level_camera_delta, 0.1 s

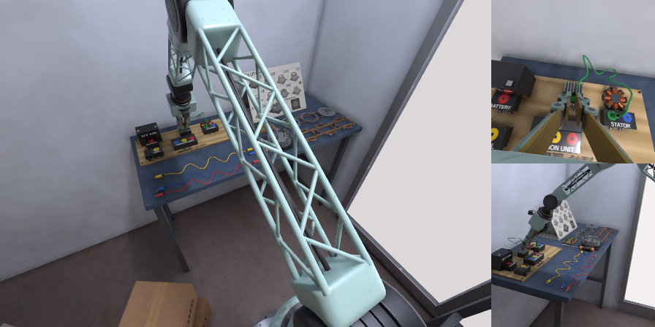R -344 658 1025, -21 87 44, 89 -1 46, 11. Base. Camera 744, 0 68 73, 100 0 0

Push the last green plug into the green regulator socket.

R500512499500500499489 B500500500
